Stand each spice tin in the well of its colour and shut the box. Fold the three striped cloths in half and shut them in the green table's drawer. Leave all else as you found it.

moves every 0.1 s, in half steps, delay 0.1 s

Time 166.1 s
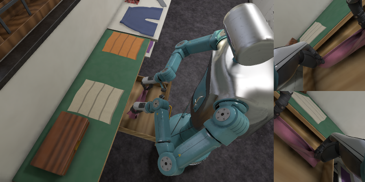C558 R525734399494600502404494528000t514536624i520549625m504550625e587693456 L512733355494600501596506472000t511449621i521457623m504438624e545689274

R521524494 L522526493501500502500
R522526493500500503500 L522526493
R522526493 L522526493501500502500
R522524493501500502500e511508502 L521524494501500504500
R521524494501500502500 L522524493
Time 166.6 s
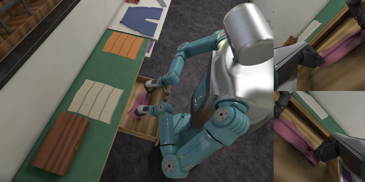C558 R531740398492600502404492528000t514536624i520549625m504550625e592696455 L518740353492600502596508472000t511449621i521457623m504438624e550692272

R521524494 L522524493
R522524493500500503500 L522524493501500502500
R522524493 L522524493
R524522495501500502500 L522522493500500503500
R519518496 L521520494
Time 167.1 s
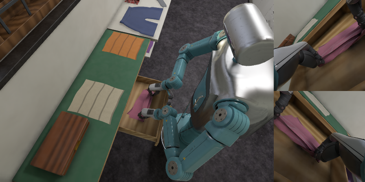C558 R537747396490599503405490528000t514536624i520549625m504550625e597699455 L525747351490599503595510472000t511449621i521457623m504438624e556695270

R516514495 L518516497
R515512496 L513512498
R510508497m501497498 L509506498
L506504498
R502502499
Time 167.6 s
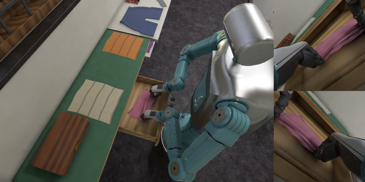C558 R541750395490599503405490528000t514536624i520549625m504550624e599701454 L528750351490599503595511472000t511449621i521457623m504438624e558696269

hold
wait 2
Rt502513495i500491496m500500499 Lt506489495i499508496m500504498
Rt501502498i501504500m500509501 Lt505505500i501493501m500499499
Rt501491500i500517501m500514501 Lt504522504i501479503m500493501
Rt501489500i500520501m500518501 Lt505524504i501475503m500492501
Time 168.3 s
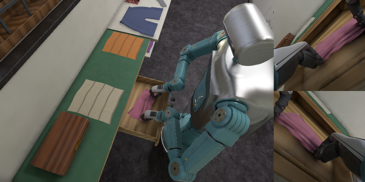C558 R541750395490599503405490528002t514535624i521549625m504554624e599701454 L528750351490599503595511472000t510450620i520455623m504437624e558696269

Rt500488501i500521500 Lt505526504i501478503
Rt500494500i500513498 Lt502513501i500489500
Rt500498500i500504499
Ri500499499
Ri500498500
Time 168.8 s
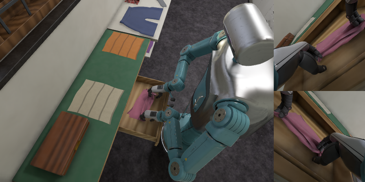C558 R541750395490599503405490528032t515524624i521570625m504570625e599701454 L528750351490599503595511472032t515477624i521430625m504429625e558696269

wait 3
L500498500
hold
hold
R500498500
L500498500
R500496500 L500496500
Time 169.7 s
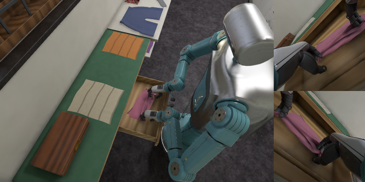C558 R541750395490599503405490528031t515524624i521570625m504570625e599701454 L528750351490599503595511472032t515477624i521430625m504429625e558696269

R501494502 L500494500
R500490500 L500490500
R498482501 L500482500
R497476500e489490506 L497476500e489490498
R496468501 L494468502e483488500
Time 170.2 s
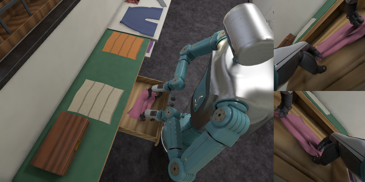C558 R541747395490599503405490528031t515524624i521570625m504570625e598700454 L528747351490599503595511472032t515477624i521430625m504429625e558695269

R492460503500500497500 L492460503500500497500
R488452504498500494500 L490452503498500494500
R487446502497500492500 L485446504498500491500
R485444504498500491500 L484444505497500490500
R481442504498500491500 L481442504496500491500
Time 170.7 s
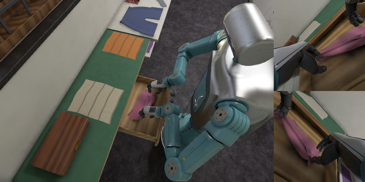C558 R538734396494600501404494528031t515524624i521570625m504570625e592696455 L525734351495600502596506472032t515477624i521430625m504430625e551691270

R481448504498500491500e468478501 L482448506497500492500
R484458505498500494500e471480502 L484458505498500494500
R490472503499500496500 L490472503
L496488501
hold
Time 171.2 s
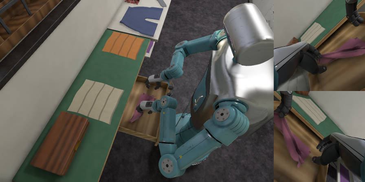C558 R534723397500600500404500528031t515524624i521570625m504570625e586693455 L522723352500600500596500472032t515477624i521430625m504430625e546689273

hold
hold
hold
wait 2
L500502503
hold
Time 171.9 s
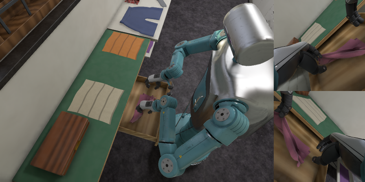C558 R534723397500600500404500528031t515524624i521570625m504570625e587693455 L522724353500600500596500472032t515477624i521430625m504430625e546689273

L500500500
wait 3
R496502501 Lt500496500i500503500m500504500
R493506500 Lt500495500i500504500m500505500
R484514499 Li500504500m500505500
R479520499 Lt500496500i500504500m500505500
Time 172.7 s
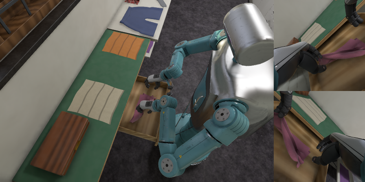C558 R533724397500600500404500528031t515524624i521570625m504570625e586693455 L522724353500600500596500472025t515473624i521433625m504433625e546689273

R473524498499500498500 Lt500497500i500504500m500505500
R469528499 Lt500497500i500504500m500505500
R467530500 Lt500497500i500504500m500505500
R469530499 Lt500496500i500504500m500505500
R469528499499500498500 Lt500496500i500504500m500505500
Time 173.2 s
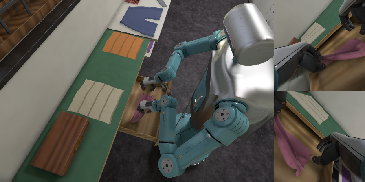C558 R526732396501600500404501528031t515524624i521570625m504570625e585693452 L522724353500600500596500472013t515468624i521439625m504441626e546689273

R469528499 Lt500496500i500504500m500506500
R469530499 Lt500496500i500505500m500506500
R473534498 Lt500496500i500505500m500506500
R479536499 Lt499496500i500505500m500506499
R484538499e498500494 Lt499496500i500505500m500505500
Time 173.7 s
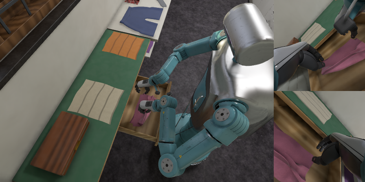C558 R518740396502600499404502528031t515524624i521570625m504570625e584694449 L522724353500600500596500472000t516462624i521446625m504450626e546689273

R490536500e499502496 Lt500496500i500505499m500503500
R494532499 Lt500499499i500502499m500498499
R499524498 Lt500495499i500503499m500498499
R500514500
hold
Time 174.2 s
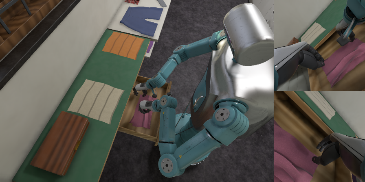C558 R516748395502600499404502528031t515524624i521570625m504570625e584695447 L522724353500600500596500472000t515460624i521449625m504451625e546689273

R501502502499500498500 Lt501496499
Lt501497499
R500500500
hold
R500504500
R500508500
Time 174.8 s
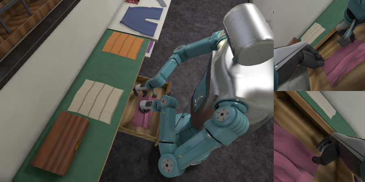C558 R516749396503600499404503528031t515524624i521570625m504570625e584695447 L522724353500600500596500472000t515459624i521449626m504450625e546689273

R500512500
R500512500
R500510500
R500508500
Ri500500501
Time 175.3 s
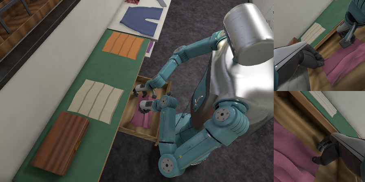C558 R516751396502600499404503528031t515523624i521570625m504570625e585696447 L522723353500600500596500472000t515459624i521449626m504450625e546689273

R502506499
R502504499
hold
Ri501502501
hold
hold
hold
hold
Ri500503500
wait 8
Ri501503501
Rt500500501
hold
hold
hold
Ri500503500
Rt501500499
hold
hold
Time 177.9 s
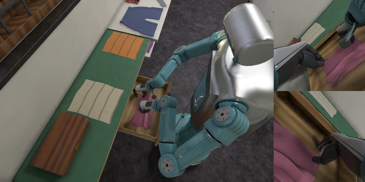C558 R516751395502600499404502528031t515524624i521570625m504570625e585696447 L522724353500600500596500472000t515459624i521449626m504450625e546689273

hold
hold
hold
hold
hold
Ri500502501
hold
hold
hold
R501506502t499500500
hold
hold
Ri500502500
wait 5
Rt500499501
hold
hold
hold
hold
Rt501499500
hold
hold
Ri500501501
hold
Rt500499500
hold
hold
hold
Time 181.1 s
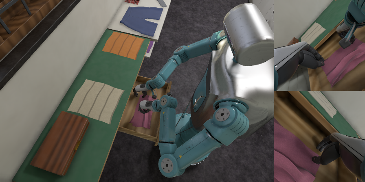C558 R516751395502600499404502528031t515523625i521570626m504570625e585696447 L522723353500600500596500472000t515459624i521449626m504450625e546689273

R501506502500500500500
R503506500502500503500
R503504500502500503500i501502500
R503504500502500503500i501502500
R501506502502500503500
Ri499499500
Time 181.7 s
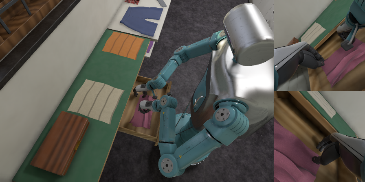C558 R516750395499600500404499528032t515523624i522571626m504570625e585696447 L522723353500600500596500472000t515459624i521449626m504450625e546689273

hold
R501504502
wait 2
Rt500501500i500497500m500499501
Rt500505500i500493500m500496501
hold
Rt500505500i500493500m500494500
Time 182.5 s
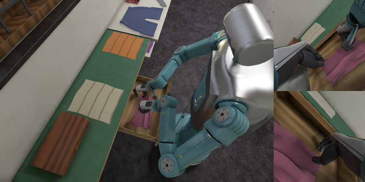C558 R516750395499600500404499528029t515524624i521567626m504568626e585697447 L522723353500600500596500472000t515459624i521449626m504450625e546689273

Rt500505500i500493500m500494500
Rt500505500i500493500m500494500
Rt500505500i500493500m500494500
Rt500505500i500493500m500494500
Rt500505500i500492499m500494500
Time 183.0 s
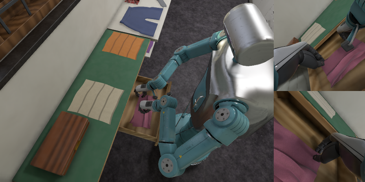C558 R516750395499600500404499528012t515530625i521556626m504559626e585697447 L522723353500600500596500472000t515459624i521449626m504450625e546689273

Rt500506500i500492498m500494500
Rt500506499m500494499
Rt500507499m500494499
Rt500503499i500499499m500499499
Rt501507498i500496499m500499499
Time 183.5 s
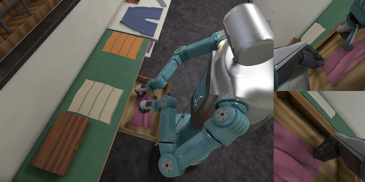C558 R516750395498600500404498528000t515535625i521549625m504550626e585697447 L522723353500600500596500472000t515459624i521449626m504450625e546689273

Rt501511497i499493498m500497499
Rt501513496i499493497
hold
Rm500497498
R502504503500500500500
hold
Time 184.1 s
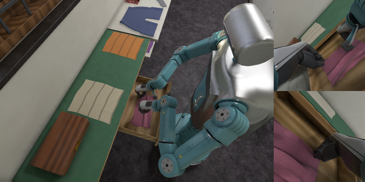C558 R516750395498600500404498528000t515536625i521547624m504548625e585697447 L522724352500600500596500472000t515459624i521449626m504450625e546689273

hold
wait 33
L496502498500498500500
L492506496500494500500t500500499i500500499m500497500
L486512491500488500500t500508500i500491501m500489501
L480518487500484500500t500515500i500485501m500484500
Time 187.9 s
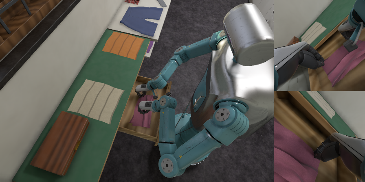C558 R516750395498600500404498528000t515536625i521547624m504548624e586697447 L520725351500600500597500476000t515461624i521447626m504446625e546690273

L474522485500480500500t500515500i500483500e503500498
L471524485501478502500m500489500e502500499
L471526482501478502500t500505500
L470528480500476500500
L470526480500476500500
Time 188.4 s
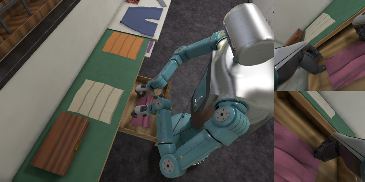C558 R516750395498600500404498528000t514536625i521547624m504548624e586696447 L513731347499600500600501494030t515476624i521430626m504430625e547690273

L471526482498476501500
L472526483500474503500
L475528487501474502500
L479532489500480500500
L482534489500488500500
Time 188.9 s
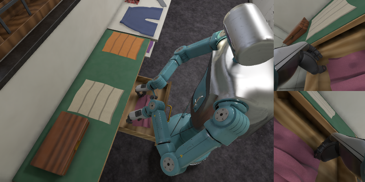C558 R516750395498600500404498528000t514536625i521547624m504548624e586696447 L505739343499600500598501518031t515477624i521430626m504430625e549693276

L487536492
L492536496
L496530498
L499524498
L500516500
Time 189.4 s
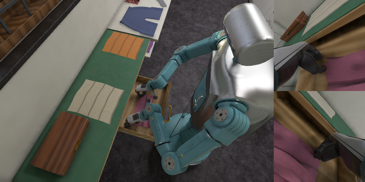C558 R516750395498600500404498528000t514536625i521547624m504548624e586696447 L503748341499600500598501520031t515477624i521430626m504430625e551695276

L501510502
hold
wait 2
L500502500
L500506500
L500508500
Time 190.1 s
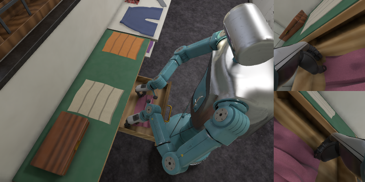C558 R516750395498600500404498528000t514536625i521547624m504548624e586696447 L503749341499600500598501520031t515477624i521430626m504430625e552696277

L500508500
L498508501
L498506501
L500504500
hold
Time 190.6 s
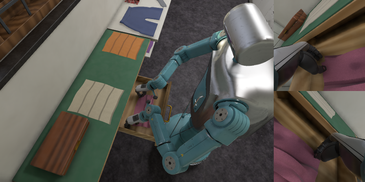C558 R516750395498600500404498528000t514536625i521547624m504548624e586696447 L503751342499600500598501520031t515477624i521430626m504430625e552696277

Lt501500500
hold
Lt502500500
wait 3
Lt501496501i500506500m500505500
Lt501496500
L499506498499500498500t501495500i500506500m500506500
L499506498t501494500i500506500m500506500
L499504498i500506500m500506500
Lt500495500i500506500m500506500
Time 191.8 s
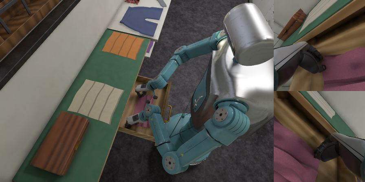C558 R516750395498600500404498528000t514536625i521547624m504548624e586696447 L503751342500600500598500520021t515473625i521438626m504437626e552696277

L499504498t500494500i500506500m500506500
Lt500494500i500506500m500506500
Lt500494500i500507500m500506500
Lt500493500i500507499m500506500
Lt500493499i500507498m500506499
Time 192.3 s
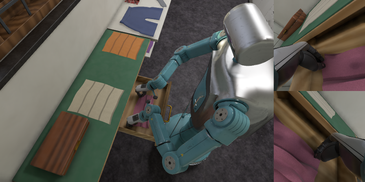C558 R516750395498600500404498528000t514536625i521547624m504548624e586696447 L503750342500600500598500520003t515466625i522448626m504447626e552696277

Lt500492499m500506499
Lt500492499
L500502497
R501500502 L500500497t500492499
R503496500 L502496496i499500500
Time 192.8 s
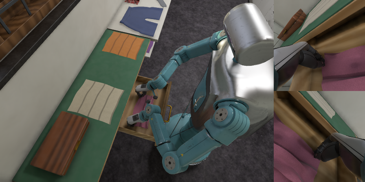C558 R516750395498600500404498528000t514536625i521547624m504548624e586696447 L504750342500600500598500520000t516461626i522451625m504453625e552696277

R506490501 L504488495t500492497i499504499m501502499
R506484498 L506482498t501488495i498507497m501503498
R506480498 L506480498t501488495i498509496m501504498
R506480498m500499500 L504480499
R506480498 L506482498t501497499i500498500m500496500
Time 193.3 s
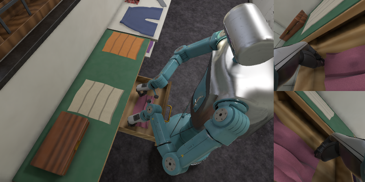C558 R517747395498600500404498528000t513539624i521545624m504547624e586696448 L505747341500600500598500520000t515459625i521452625m504454625e552695276

R506482498 L506482498
R506484498 L506484498t501497499
R504486499i500498499m500499499 L504486499t501495498i501499500m500499500
L503492500
Rt503506499i499500500m500501500
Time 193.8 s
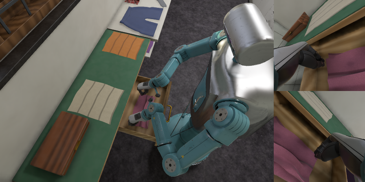C558 R519742395498600500404498528000t513539624i521546624m504548624e586696449 L506742341500600500598500520000t514460625i521451625m504450625e551695275

R500500500t502503500i500503501 L500500500
Rt502503499 Li500499500
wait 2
Lt500495499
hold
Rt502502499 Lt501496499
Li500498500
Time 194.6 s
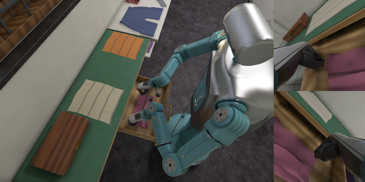C558 R519742395498600500404498528000t513538624i521547624m504549624e586696449 L506742341500600500598500520000t514460625i521451625m504450625e551695275

hold
Ri501502500
Li501498500
Lt500496498
hold
Rt501503499
Lt501495499i500499500m500501500
Rt501502500i501504501m500501501 Lt501496499i501496501m499500500
R502500499t501493501i502516504m500511502 L501500502500502500500t500506501i502488503m499490502
R505500496t501480501i501525503m500525502 L504500502500504500500t500521501i502472503m500477503
R508500494t501474500i502533501m500528501 L508500504500508500500t500529500i500472501m501476501
R511500492i499523498m500518499 L512502506500514500500t501522499i499477498m501484499
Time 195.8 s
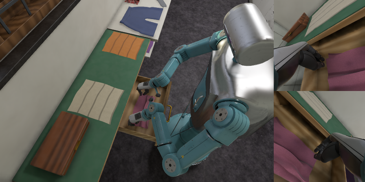C558 R519742394498600500404498528024t514526625i523564628m504566627e586696448 L507742341500600500598500518023t514472625i523434629m504435627e552694274

R514500492m500510499 L513502508502516499500i498488497m500488498
R516500491m500505499 L513500508502518499500
R516502491499500498500 L513500508500518500500
R516502488t501500501 L516502508500518500500
R516500488i499499500 L516502508500518500500t501499500i500501500
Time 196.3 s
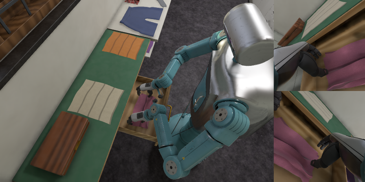C558 R523742392499600500404499528056t514511624i522582626m504581625e587697447 L510742343500600500600500503055t515489624i521418625m504419625e552693271

R514500489502500499500t501501500e498500497 L514500509500518500500
R516500491 L513500508500518500500
R516500491499500498500 L513500508502518499500e495488486
R516502491499500498500 L513500508500518497500
R514504492 L512502506499518498500
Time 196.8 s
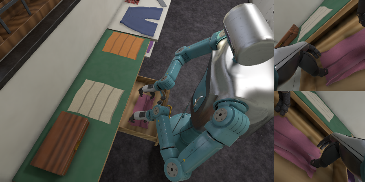C558 R527742389500600500404500528054t515512624i521581626m504582625e587698447 L514742345500600500599500487054t515488624i521418625m504419625e552692269

R513508490 L510502507500520500500
R510514493 L509506506500516500500
R505518496 L508514504500510500500
R502518499 L508520504
R500516500 L505520504
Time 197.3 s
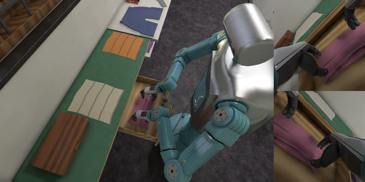C558 R530745387500600500404500528054t515512624i521581626m504582625e589700445 L517744346501600500596499473054t515488624i521418625m504419625e552690267

R500514500 L503520500
L500514500
R500504500 L500508500
hold
hold
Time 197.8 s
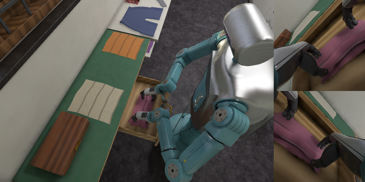C558 R530748387500600500404500528054t515512624i521581626m504582625e590700445 L518748347501600500596499472054t515488624i521418625m504419625e553692268

hold
R500506500 L500504500
R500512500 L500510500
R500514500 L500514500
R500514500 L500514500
R500512500 L500512500
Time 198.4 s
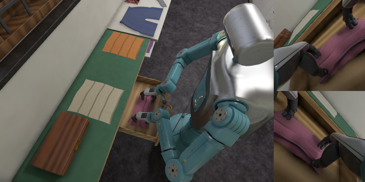C558 R530750387500600500404500528054t515512624i521581626m504582625e590701445 L517750347501600500596499472054t515488624i521418625m504419625e554692268

R503510500 L502510499
Ri500501499
R501510502500500497500 L502508499
R500508500
Rt500500501i501501500
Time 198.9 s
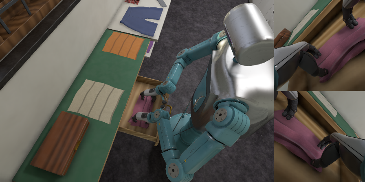C558 R530751387500600500404500528054t515512624i521581625m504581625e591701444 L517751347500600500596500472054t515488624i521419625m504419625e554693268

L502506499m501499501
hold
Ri500500501m501500501
Lm500499501
Lt499500500
R503508500 Lt499500501i499499501
Rt500498500m500502501 Li499498501m500498501
Rt500492499i499507499m500509500 Lt500507501i499492500m500491501
Rt501484499i499515499m500516500 Lt500515499i500485499m500484500
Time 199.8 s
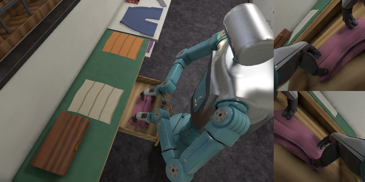C558 R530751387500600500404500528054t515512625i521582626m504581625e590701444 L517751347500600500596500472054t515488625i521418626m504419625e554693268

Rt501484499i499516499m500518500 Lt500516499i500484499m500482500
Rt500491500i500512499m500515500 Lt500514499i500492500m500484500
Rt500499500i500501500m500510500 Lt500503500i500501500m500489500
Rt500503500i501496500 Lt500497500i500502500m500498500
Rm500502500 Lt500491501i500504501m500506501
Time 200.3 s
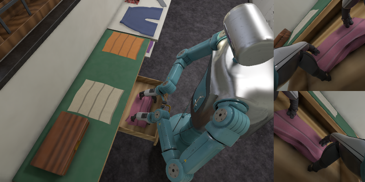C558 R530751387499600500404499528088t515496624i521599625m504599625e591701444 L517751347500600500596500472089t515505624i521403626m504400625e554693268

Rt500502500m500500501 L500508500t500498500i501501500m500504500
Rm500498501 Lt500499500m500506501
R501508502m500497501 Lt500498500m500501501
Rm500496501 Lt500493501i500503501m500503501
R501508502m500496501 Lt500490501i500506501m500505501
